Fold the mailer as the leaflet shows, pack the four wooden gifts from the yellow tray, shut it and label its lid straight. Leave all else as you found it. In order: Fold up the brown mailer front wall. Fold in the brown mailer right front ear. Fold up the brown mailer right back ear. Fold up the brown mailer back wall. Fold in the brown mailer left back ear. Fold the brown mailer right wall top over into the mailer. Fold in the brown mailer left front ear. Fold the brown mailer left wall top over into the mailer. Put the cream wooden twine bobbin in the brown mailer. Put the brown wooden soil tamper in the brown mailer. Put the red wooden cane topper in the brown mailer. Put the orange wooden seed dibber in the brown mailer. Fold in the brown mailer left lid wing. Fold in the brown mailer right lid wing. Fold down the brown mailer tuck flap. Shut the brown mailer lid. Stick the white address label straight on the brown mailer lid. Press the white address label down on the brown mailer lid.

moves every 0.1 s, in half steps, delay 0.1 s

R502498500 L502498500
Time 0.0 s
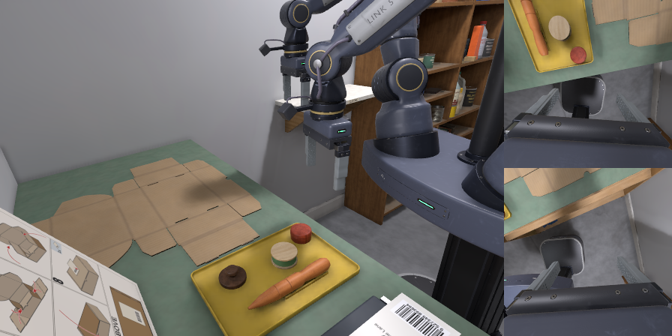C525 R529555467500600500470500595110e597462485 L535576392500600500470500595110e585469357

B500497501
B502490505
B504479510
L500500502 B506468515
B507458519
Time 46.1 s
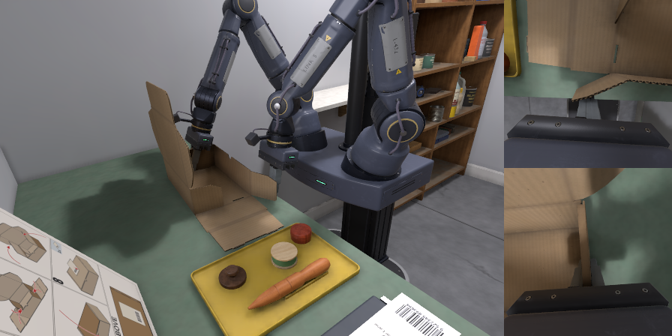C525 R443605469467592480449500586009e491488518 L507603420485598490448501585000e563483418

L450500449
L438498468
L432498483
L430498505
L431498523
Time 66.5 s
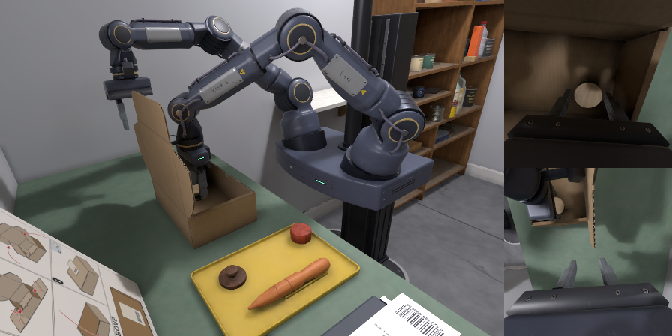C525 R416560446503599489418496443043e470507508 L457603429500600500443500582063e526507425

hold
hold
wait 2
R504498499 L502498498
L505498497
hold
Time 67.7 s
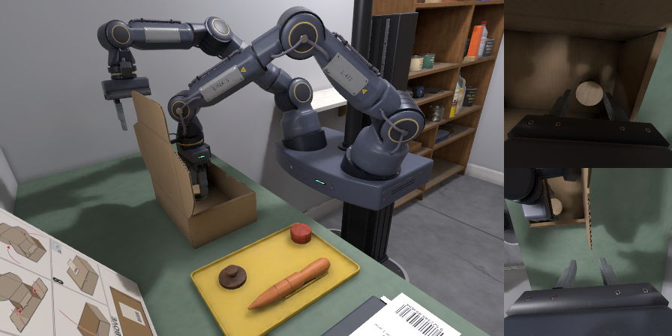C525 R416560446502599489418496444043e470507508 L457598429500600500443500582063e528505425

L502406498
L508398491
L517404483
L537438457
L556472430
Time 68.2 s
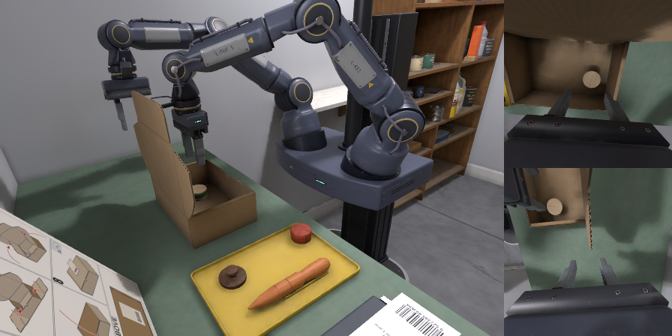C525 R416560446502599489418496444043e470507508 L461576424500600500443500582063e537497423

L569496416
L569500416
L570502416
L569502416
L569502416
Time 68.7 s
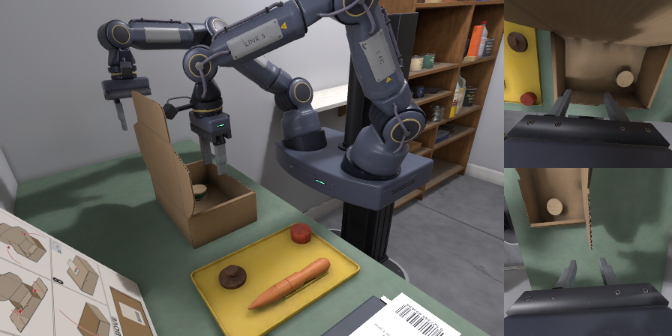C525 R416560446502599489418496444043e470507508 L478576402500600500443500582063e551490413

L568502418
L569502416
L565502415500500500503
L549508411
L532514406
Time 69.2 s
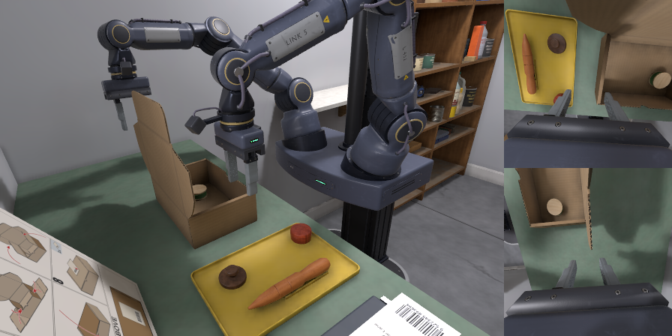C525 R416560446502599489418496444043e470507508 L494577380500600500444500583063e562488404

L506524402
L481530406
L462534411
L456532422
L460526437
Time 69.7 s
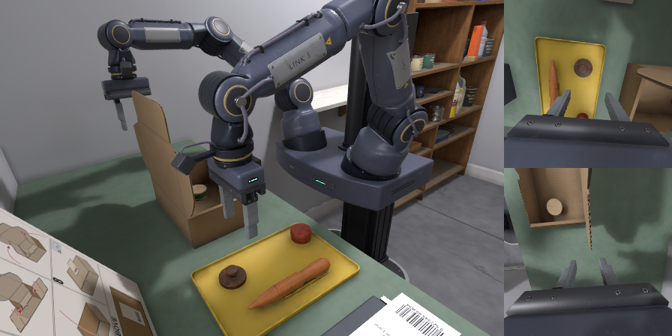C525 R416560446502599489418496444043e470507508 L487586354500600501443500582066e552499394

L471518455
L485508477
hold
hold
hold
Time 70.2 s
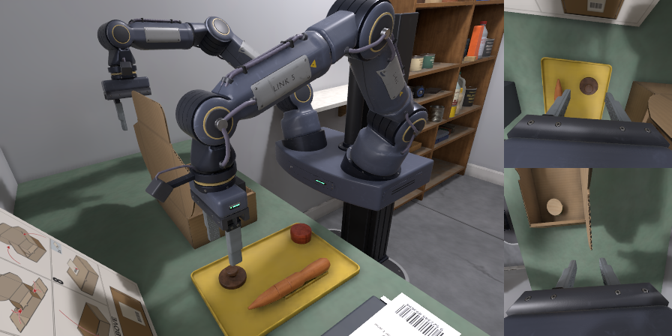C525 R416560446502599489418496444043e470507508 L484587350500600500443500582066e547505391

hold
hold
L500498502
L499498504
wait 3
L506518503
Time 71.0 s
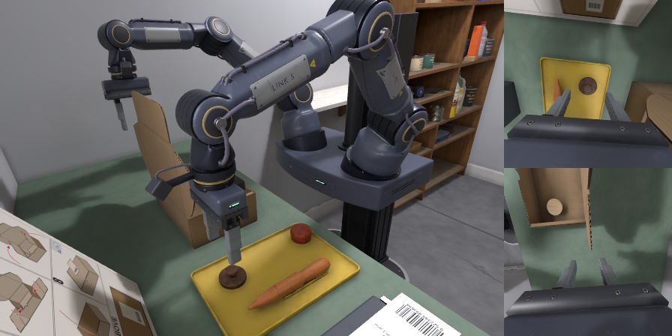C525 R416560446502599489418496444043e470507508 L484587350500600500443500582066e547505391

L511538506
L513554508
L513556510
L511550510
L511540508
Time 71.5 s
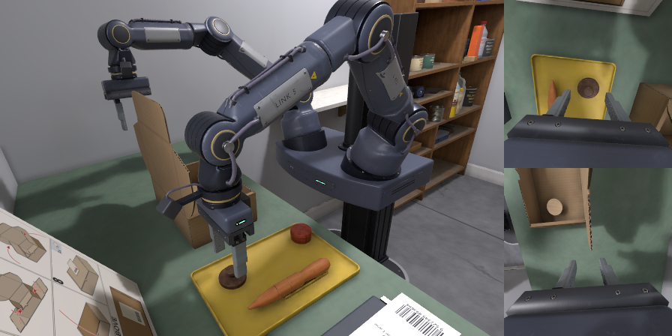C525 R416560446502599489418496444043e470507508 L486599352500600500443500582066e546506390

L507522505
hold
hold
L500498500500500500460
L500498500500500500460
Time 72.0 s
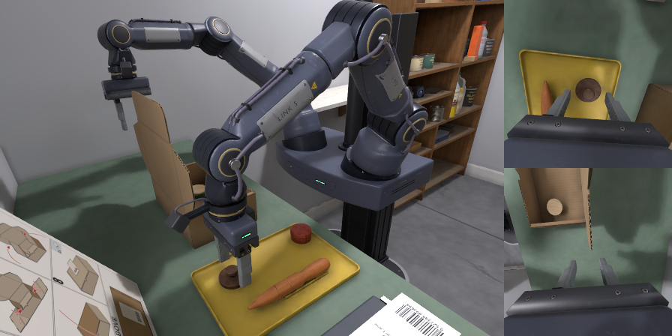C525 R416560446502599489418496444043e470507508 L487603352500600500443500582066e546507390

L502498500500500500460
L502498500500500502460
L502498500500500502460
L502498502500500500467
hold
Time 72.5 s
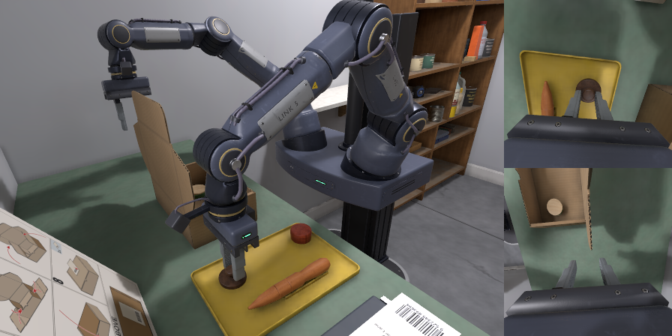C525 R416560446502599489418496444043e470507508 L487603352500600500443500582026e546507389

hold
L502500500
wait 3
L502476500
L502450502
L504424511
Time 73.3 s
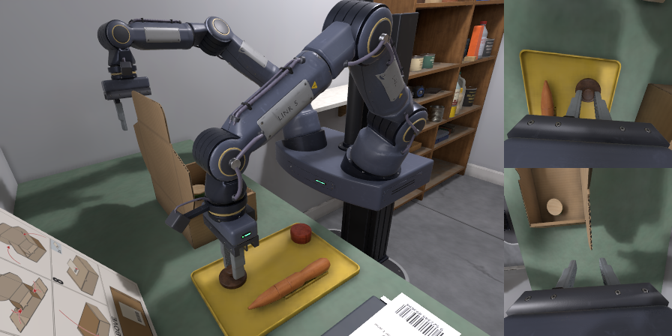C525 R416560446502599489418496444043e470507508 L487600352500600500443500582022e547505390

L510414524
L522422550
L530438576
L525456593
L514466600
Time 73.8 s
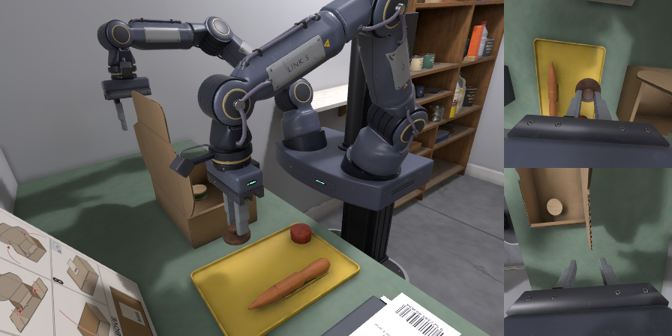C525 R416560446502599489418496444043e470507508 L492582364499600500443500582022e558492399

L492476600
L472484599
L454492596
L446496593
L441496590
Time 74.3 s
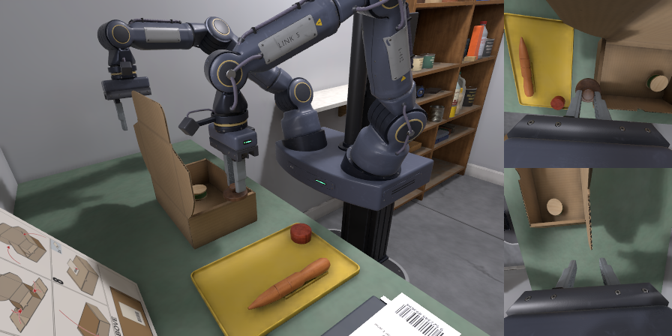C525 R416560446502599489418496444043e470507508 L486577390500600500443500582022e555489409

L440498592500502500500
L441500588
L443506586
L459536564
L475572541
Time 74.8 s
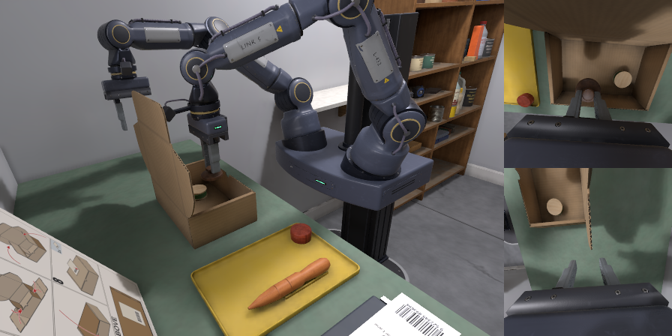C525 R416560446502599489418496444043e470507508 L469580414501600500444501583022e543494418

L491592517
L499596506
L502578498
L502558498500500502514
L502528500500500502512
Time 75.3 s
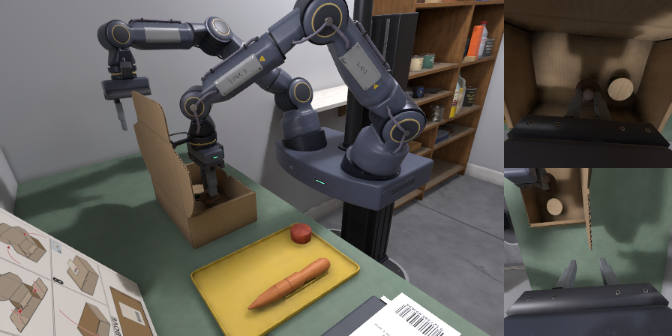C525 R416560446502599489418496444043e470507508 L468600416500600500444500583022e534500418

hold
hold
hold
L502500498
hold
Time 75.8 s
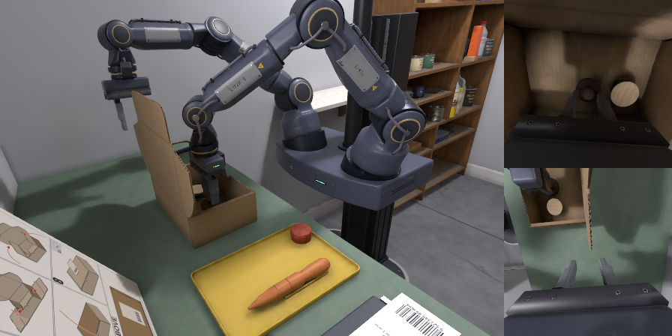C525 R416560446502599489418496444043e470507508 L468603416500600500444500583034e534501418

hold
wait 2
L502476500
L502450500
L502422500
L504408501
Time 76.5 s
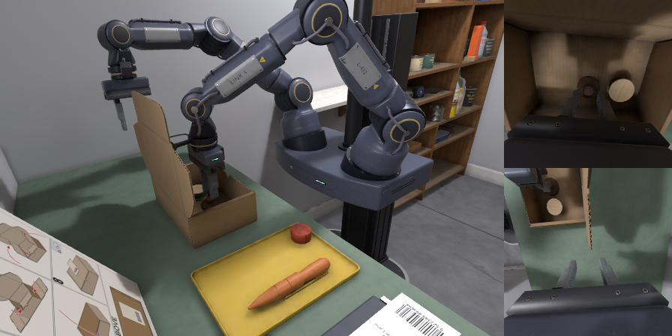C525 R416560446502599489418496444043e470507508 L468594416500600500444500583034e537498418

L507398495
L515404484500500500504
L533436459
L552470431500500500507
L565496415
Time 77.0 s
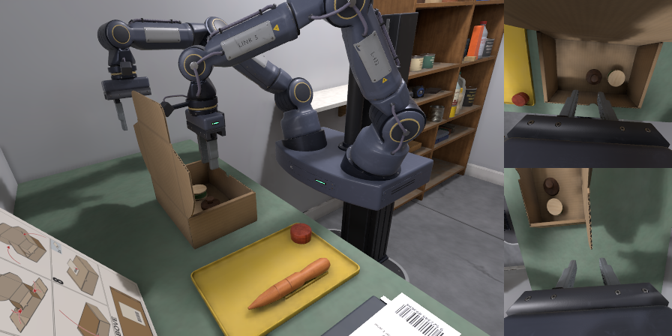C525 R416560446502599489418496444043e470507508 L474575408499600500444500583041e548491415

L567500414500500498503
L566502418
L567502416500500500503
L568504420
L571506423500500500507
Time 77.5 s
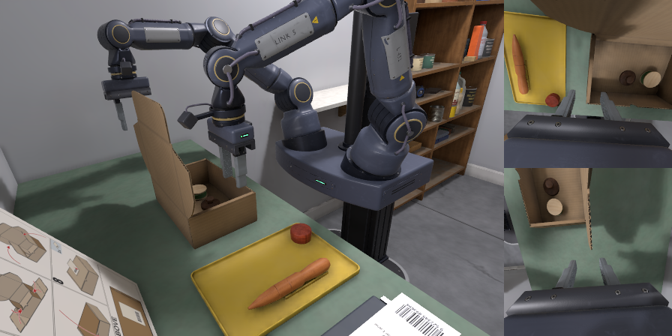C525 R416560446502599489418496444043e470507508 L493576384500600500444500583054e561488406

L579516440
L585526461500500500509
L589536488
L584540510498500500504
L568534519
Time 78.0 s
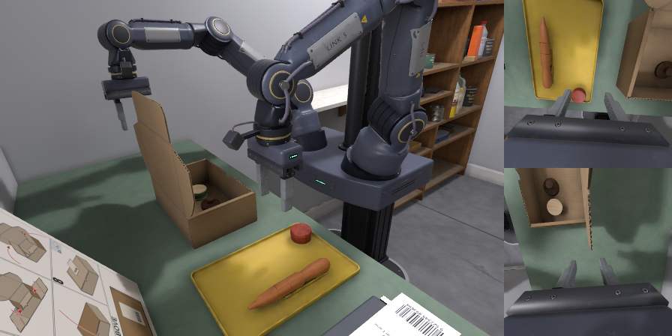C525 R416560446502599489418496444043e470507508 L512584378499600500444500583067e574484404

L550524516
L527512510
hold
hold
L502498500
hold
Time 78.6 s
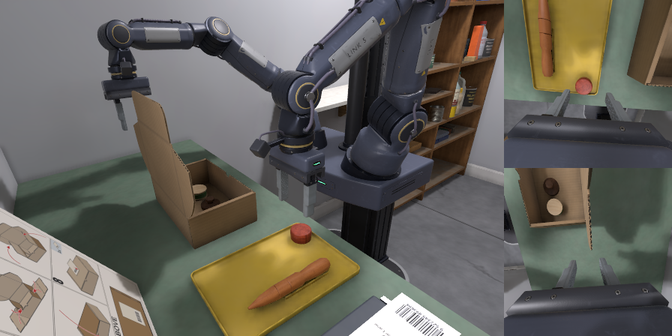C525 R416560446502599489418496444043e470507508 L518587380500600500444500583067e578483405

L502500500
L504510501
L508528499
L514546500500500500497
L516556499
L516554499500500500496
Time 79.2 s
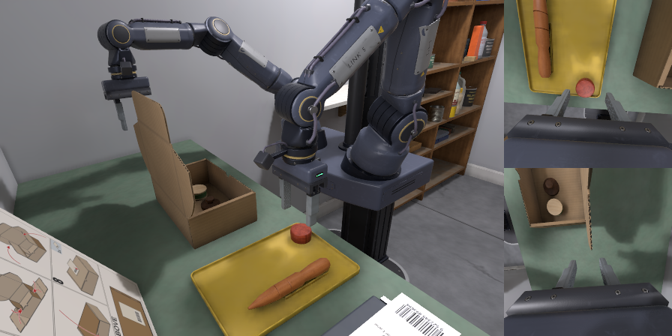C525 R416560446502599489418496444043e470507508 L521596380500600500444500583065e575485403

L514544500
L510530502
L506514501
hold
hold
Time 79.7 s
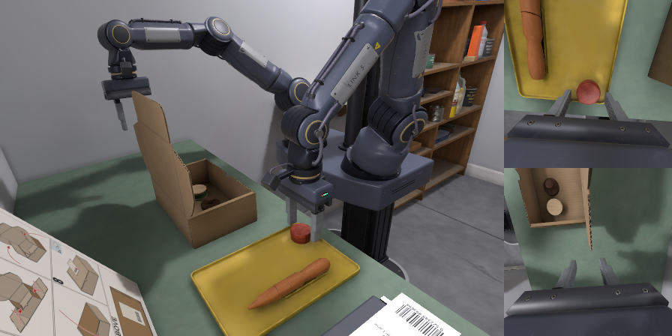C525 R416560446502599489418496444043e470507508 L522603379500600500444500583063e572487401

L502498500500500500460
L502500500500500500460
L500500502500500500460
L500498502500500500460
L502498500500500500460
L502498500500500500490
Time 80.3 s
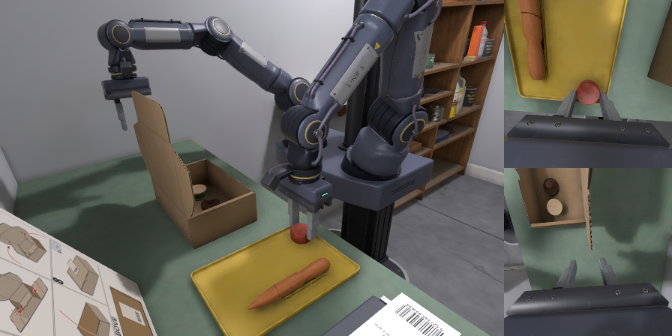C525 R416560446502599489418496444043e470507508 L522603379500600500444500583044e571487401

L502498500500500500490
L502498502500500502490
hold
L502500500500500500500
hold
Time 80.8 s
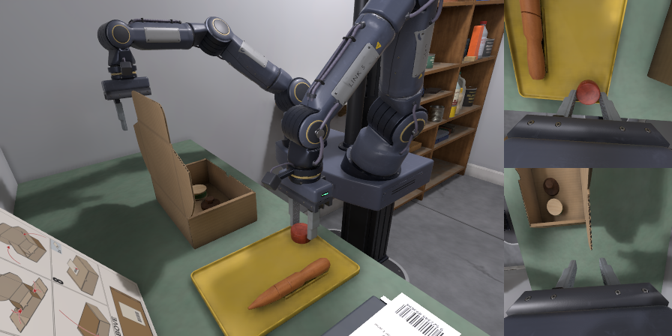C525 R416560446502599489418496444043e470507508 L523603379500600500444500583044e572486401

hold
hold
L502476502
L500452502
L492426499
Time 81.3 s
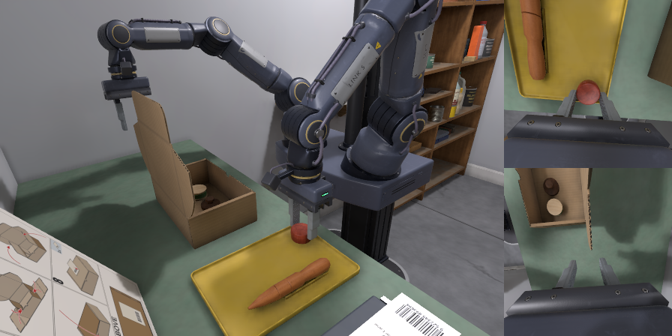C525 R416560446502599489418496444043e470507508 L522600379500600500444500583044e575485402

L478416496
L451424490
L425444488
L409460489
L403468496
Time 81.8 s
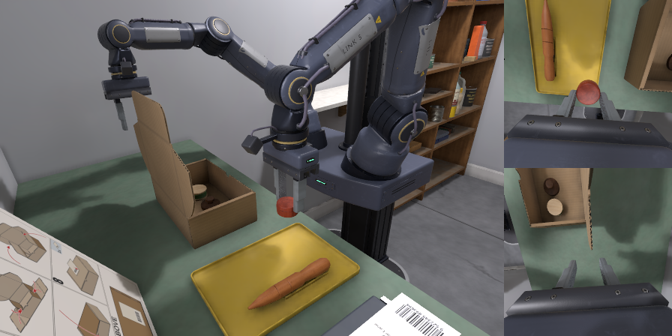C525 R416560446502599489418496444043e470507508 L510583377500600500444500583044e572485404

L404472517
L409478538
L422486558
L431494576
L440500583
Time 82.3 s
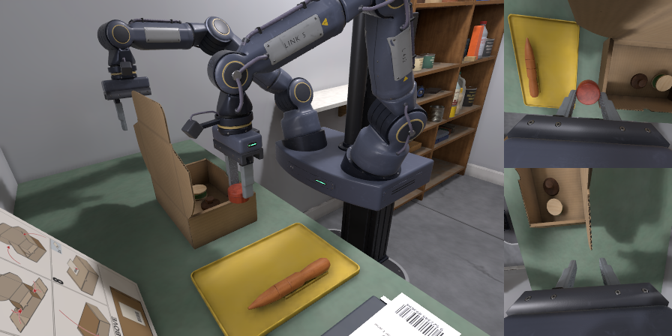C525 R416560446502599489418496444043e470507508 L487577386500600500444500583044e556489407

L446508582
L462538561
L478572537
L491594515
L499594504
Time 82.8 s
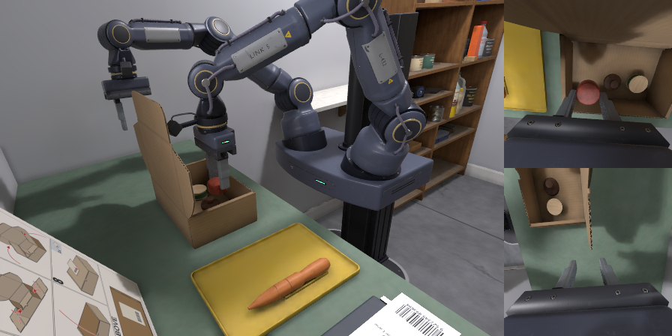C525 R416560446502599489418496444043e470507508 L476587401500600500444500583044e545494411

L504578499
L504556499500498502514
L502528500500498502512
hold
L502500500
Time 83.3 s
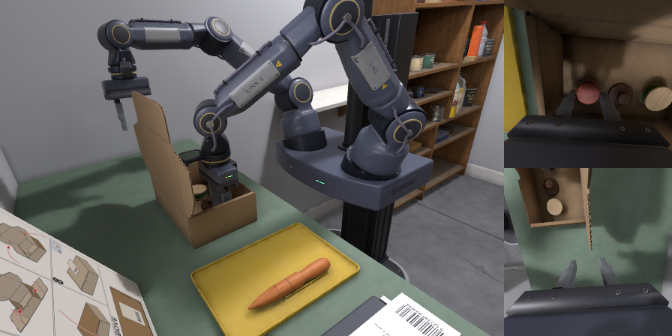C525 R416560446502599489418496444043e470507508 L476603401500600500444500583058e540498410

hold
hold
hold
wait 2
L502474500
L502446500
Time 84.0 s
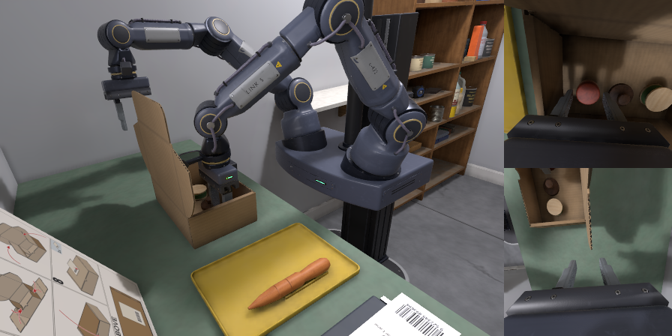C525 R416560446502599489418496444043e470507508 L476601401500600500444500583056e541498410

L502416500
L504400499
L510394489
L522408475498500498497
L547446449497500495500
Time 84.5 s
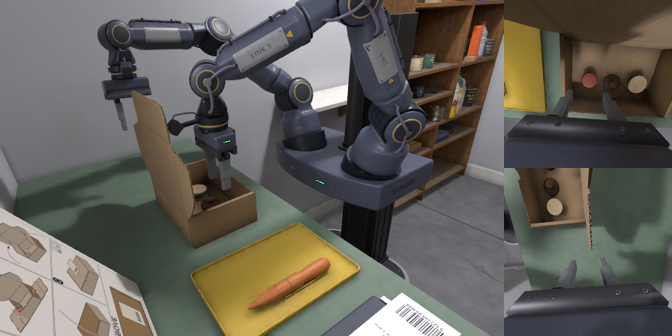C525 R416560446502599489418496444043e470507508 L478578399500600499444500583056e551490411

L567480426495500495500
L577504413
L575508411494500497494
L571512410493502495500
L568514410493502495500
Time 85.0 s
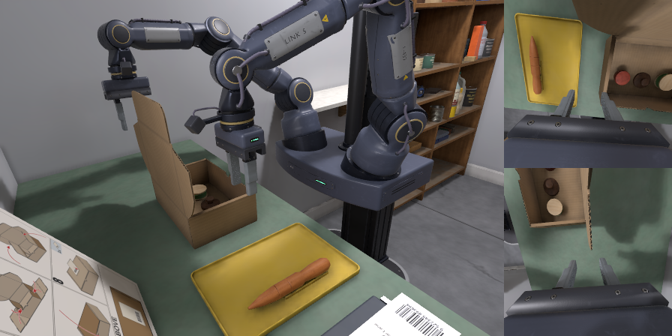C525 R416560446502599489418496444043e470507508 L496577378503600495444506583050e562487405

L560520406493500495500
L554524405493500495496
L550528403493500495500
L546528406492500497500
L537524423494500497500
